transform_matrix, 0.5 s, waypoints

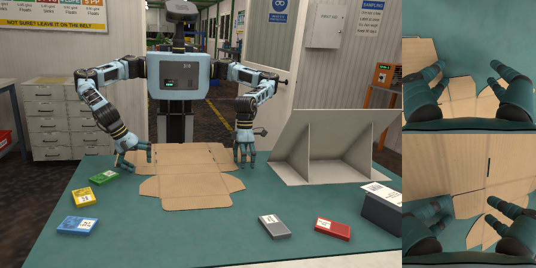R 563 -177 882, 1 49 -87, 1 87 49, 58, tips 19 -38 119, 19 36 119, -19 36 119, -19 -38 119. L 583 210 886, 20 0 -98, 98 -1 20, 74, tips 19 44 129, 19 -46 129, -19 -46 129, -19 44 129. Base. Camera 1522 -133 1347, -93 17 -34, 16 99 4
right matrix: -1.000 0.014 0.006 0.563 0.015 0.869 0.494 -0.177 0.002 0.494 -0.870 0.882; gripper: 0.058; thumb: 0.019 -0.038 0.119; index: 0.019 0.036 0.119; middle: -0.019 0.036 0.119; ring: -0.019 -0.038 0.119
left matrix: 0.010 0.979 0.204 0.583 1.000 -0.011 0.005 0.210 0.007 0.204 -0.979 0.886; gripper: 0.074; thumb: 0.019 0.044 0.129; index: 0.019 -0.046 0.129; middle: -0.019 -0.046 0.129; ring: -0.019 0.044 0.129
base: 0.000 0.000 0.000

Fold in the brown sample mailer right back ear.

right matrix: -1.000 0.009 0.005 0.579 0.011 0.865 0.501 -0.188 0.000 0.501 -0.865 0.886; gripper: 0.057; thumb: 0.019 -0.036 0.119; index: 0.019 0.037 0.120; middle: -0.019 0.037 0.120; ring: -0.019 -0.037 0.119
left matrix: 0.009 0.993 0.117 0.527 1.000 -0.010 0.003 0.136 0.004 0.117 -0.993 0.898; gripper: 0.093; thumb: 0.019 0.054 0.131; index: 0.019 -0.055 0.131; middle: -0.019 -0.055 0.131; ring: -0.019 0.055 0.131
